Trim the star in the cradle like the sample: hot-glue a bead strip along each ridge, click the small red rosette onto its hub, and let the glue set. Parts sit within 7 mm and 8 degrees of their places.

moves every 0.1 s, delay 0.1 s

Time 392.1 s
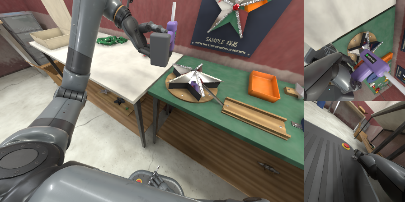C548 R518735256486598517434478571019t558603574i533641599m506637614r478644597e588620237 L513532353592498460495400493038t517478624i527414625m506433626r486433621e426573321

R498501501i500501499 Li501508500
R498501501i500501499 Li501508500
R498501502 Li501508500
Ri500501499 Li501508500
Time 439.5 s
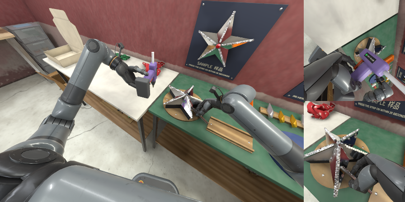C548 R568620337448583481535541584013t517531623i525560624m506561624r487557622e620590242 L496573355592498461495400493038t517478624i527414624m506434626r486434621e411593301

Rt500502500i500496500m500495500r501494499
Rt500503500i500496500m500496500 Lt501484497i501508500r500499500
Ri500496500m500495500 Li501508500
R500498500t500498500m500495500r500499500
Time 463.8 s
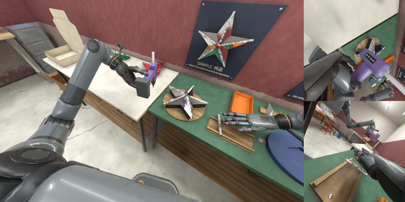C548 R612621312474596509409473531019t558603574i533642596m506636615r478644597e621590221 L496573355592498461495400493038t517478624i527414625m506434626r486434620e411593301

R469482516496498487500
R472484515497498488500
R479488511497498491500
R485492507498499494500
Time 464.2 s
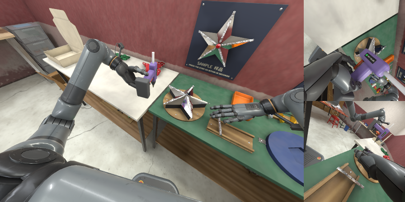C548 R599613319494600502405494529019t558603574i533642596m506636615r478644597e625584228 L497573355592498461495400493038t517478624i527414625m506434626r486434620e411593301

R493495503499500497500
R498498500
hold
hold
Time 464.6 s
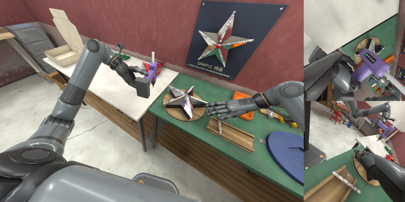C548 R596611321500600499404500528019t558603574i533642596m506636615r478644597e625582232 L496573355592498461495400493038t517478624i527414625m506434626r486434620e411593301

R500500500i500500501
Rt510493504i499496506m500499501
Rt522468520i498484516m500491504r501494506
Rt515438538i497472523m500482508r502485513
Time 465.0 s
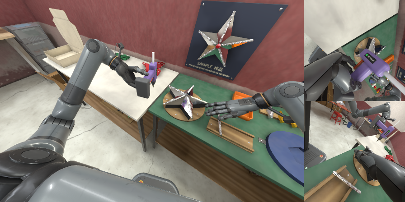C548 R596611321500600500404500528021t562600576i533641599m506636616r478644597e625583232 L496573355592498461495400493038t517478624i527414625m506434626r486434620e411593301

Rt483414546i497471520m500476508r502478517
Rt444411532i497477513m500480505r503475516
Rt447438514r502481510
Rt461466500r502484507
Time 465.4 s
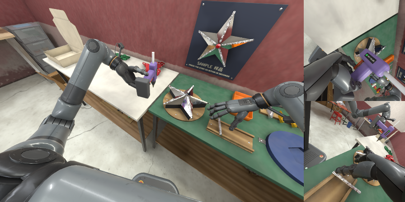C548 R596611321500600500404500528074t557521622i530611621m506612624r480623614e625583232 L496573355592498461495400493038t517478624i527414625m506434626r486434620e411593301

Rm500498500
Rt492502500i500497501m500496500r501492502 L502499499
R500501500t497511501i499492501m500491500r501490501 L510499498
R500503500t498514501i499489501m500487500r501487500 L521499496
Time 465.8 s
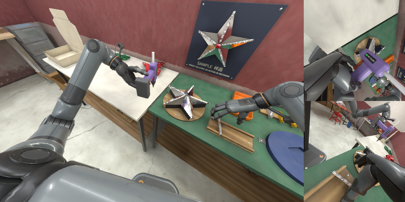C548 R596611321500600500404500528096t518489622i529606624m506607624r482607621e625583232 L497573355592498461495400493038t517478624i527414625m506434626r486434620e411593301

R500504500i499488500m500488500r501487500 L533499495
R500504499t500506500i499488500m500488500r501488500 L542498493
R500505499t500504500i499488500m500488500r501487500 L547498492
R500506500501499500500t500503499i499488500m500488500r501487500 L548498492
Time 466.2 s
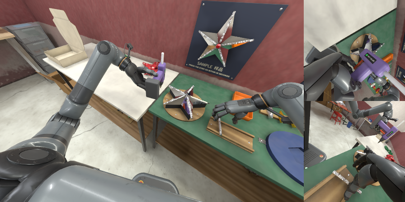C548 R596612321500600500404500528073t517502625i528591625m506592624r483592621e625583232 L510573353592498461495400493038t517478624i527414625m506434626r486434620e416594305

R500506500i499488500m500488500r501488500 L548498492
R500506500t500506499i499488500m500488500r501488500 L548499492
R500506499t500510500i499488500m500488500r501488500 L548499492
R500506499t500511500i499489500m500488500r501489500 L548499492e531500511
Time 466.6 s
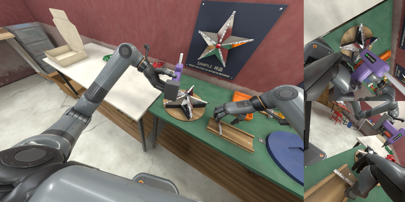C548 R596615321500600500404500528051t517508624i526574625m506576624r485575621e624584231 L533573349592499461495400493038t517478624i527414625m506434626r486434620e429593313

R499505500t500511500i499495500m500495500r500495500 L545503493
R499504500t500511500i500496500m500495500r500496500 L539508493
R500504500t500511500 L525513496
R500503500t500501500i500497500m500498500 L511514498
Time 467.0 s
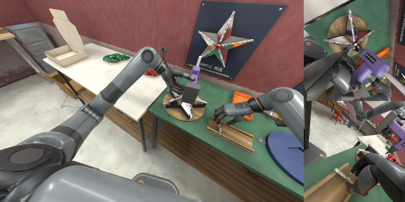C548 R595617321500600500404500528031t517519624i525567625m506568625r486567621e624585231 L549575346592499461495400493038t517478624i527414625m506434626r486434620e438593315

R499502499t500506499i500495499m500497500 L502509500
R499502499500500499500t500504500i500500499m500499500
Rt500507499i500498500 L500500500
R500500500t500501500i500503500m500501500
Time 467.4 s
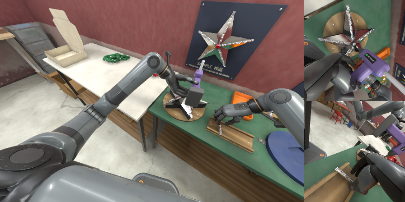C548 R596619321500600500404500528021t517526623i525562624m506564625r486565621e624585231 L552579346592498461495400493038t517478624i527414625m506434626r486434620e440595314

Rt500501500
Ri500502500
hold
L499499499
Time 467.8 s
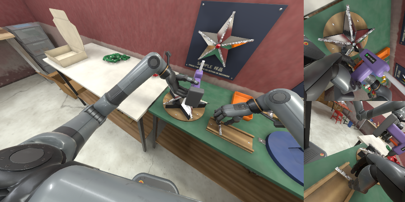C548 R596619321500600500404500528020t517529623i525565624m506565625r486565621e624585231 L552580346592498461495400493038t517478624i527414625m506434626r486434620e440595314

R500501500
R500503500500499500500
R500505500500498501500
R500506500
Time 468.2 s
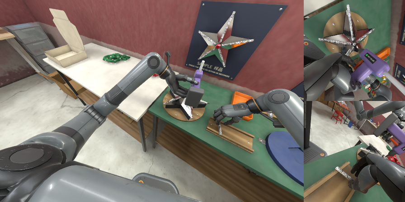C548 R596620321500600500403500526020t517529624i525565624m506565625r486565621e624586231 L552580346592498461495400493038t517478624i527414625m506434626r486434620e440595314

R500506500
R500505500
R500505500
R500505499
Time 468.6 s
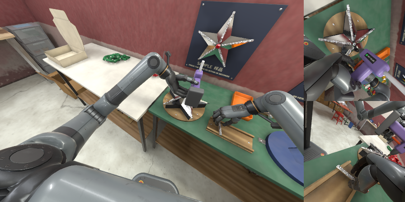C548 R596622321499600500403499526020t517529624i525565624m506565625r486565621e623587231 L552580346592499461495400493038t517478624i527414625m506434626r486434620e440595314

R499505499
R499504500
hold
hold
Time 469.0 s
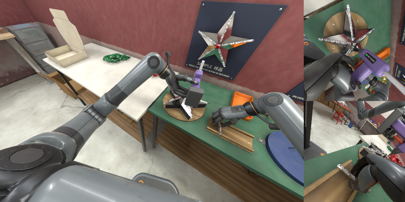C548 R595624321499600501403499526020t517529624i525565624m506565625r486564620e623587231 L552579346592498461495400493038t517478624i527414625m506434626r486434620e440595314

hold
Rt500504500i500496500m500495500r500497501
Rt500505500r500496501 L500500501
Ri500496500m500495500 L500501501
Rt500504500i500495500m500495500r500495500 L501501501
Rt500504500m500495500r501494500 L501501500
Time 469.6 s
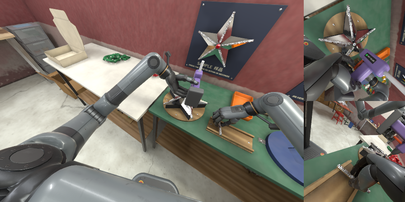C548 R595624322499600501403499526011t517533624i525561624m506560625r486562621e623587231 L552580346592498461495400493038t517478624i527414625m506434626r486434620e440595314

R501500499t500504500i500495500m500495500 L501500500
R501490499t500501500i500499500m500499500r501494500 L500500500
R501478499t501507498i500497499m500498499 L500500501
R504467497t501513495i500494497m500497497r500497500 L500500500
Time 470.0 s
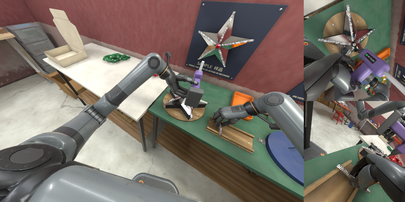C548 R595623321499600500403499526007t517534624i525559625m506557625r487556621e623587231 L552580346592498461495400493038t517478624i527414625m506434626r486434620e440595314

R509465494t502516494i499492497m500496498 L500500500
R513475490m500496498r500496499
R515488489t501515495i499490497m500495498r500496498 L500500500
R511497492
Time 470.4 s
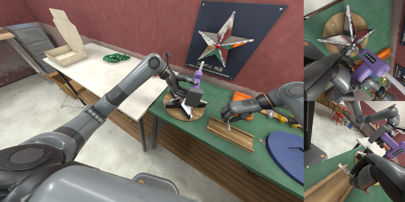C548 R600609318500600500403500526005t517536623i525559625m506557625r487554622e626582229 L552581347592498461495400493038t517478624i527414625m506434626r486434620e440595314

hold
Rr500498499
hold
hold
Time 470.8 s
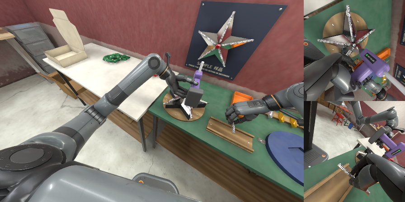C548 R602609317499600500403499526005t517536623i525558625m506556624r487554621e626581228 L552581347592498461495400493038t517478624i527414625m506434626r486434620e440595314

hold
Lt503470491i500516499m500517493r500502500
L501500499500499499500t506453479i498527496m500522490r500505499
L506501497t508445469i498533493m500526487r501507498
L511502495i498530494
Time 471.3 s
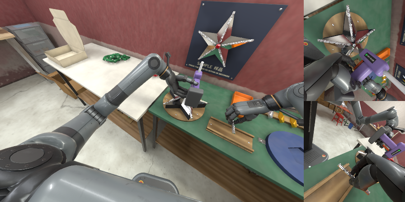C548 R602609317500600500403499526005t517536623i525558625m506556624r487554621e626581228 L552581347592498462495400493035t517476624i527417625m506433626r486434620e440595314

L515502495i498527494m500528486
L516503495
L515503496t507448470i498528494
L514504496
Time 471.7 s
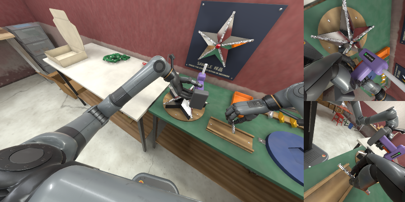C548 R602609317500600500403499526005t517536623i525558625m506556624r487554621e626581228 L559583345592498462495400493033t518475624i527419625m506433626r486434620e444596314

L514503495
L515503495
L515503495
L515503495500500500500
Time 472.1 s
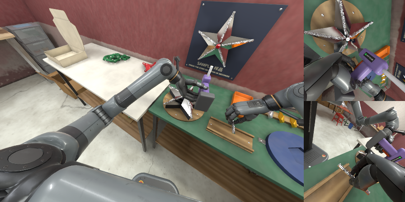C548 R602609317500600500403500526005t517536623i525558625m506556624r487554621e626581228 L565584343592498462495400493033t517475624i527419625m506433626r486434620e447596315

L514503495
L514502495
L515503495
L515503495
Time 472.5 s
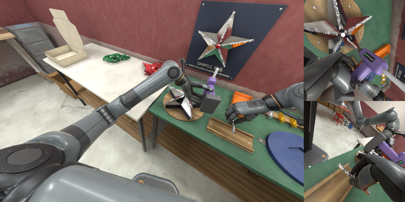C548 R602609317500600500403500526005t517536623i525558625m506556624r487554621e626581228 L571586341592498462495400493033t517475624i527419625m506433626r486434620e452596315

L514503495
L512502496
L508501497
hold
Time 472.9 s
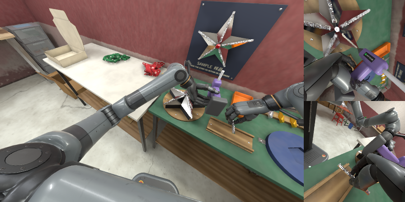C548 R602609317500600500403500526005t517536623i525558625m506556624r487554621e626581228 L577588339592498462495400493033t517475624i527419625m506433626r486434620e456596315

hold
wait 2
Lt506450473i499526495m500526487
Lt504455478i499522496m500525488r500506499
Rt501514496i499491497m500497499r500498499 Lt503461484i500517498m500523490r500505499
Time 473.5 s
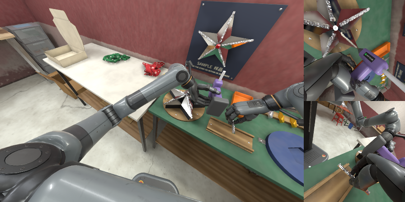C548 R602609317499600500403499526005t517536623i525558625m506556624r487554621e626581228 L578588339592498462495400493033t517475624i527419625m506432626r486434621e457595315

Rt500513496 L500497500t502468489i500513499m500521491r500504499
L500487500t501475493i501509500m500519492r500502499
Rr500499499 L498476500t500479494i501507500m500517493
L488467501t500481495i501507500m500516494r500501500
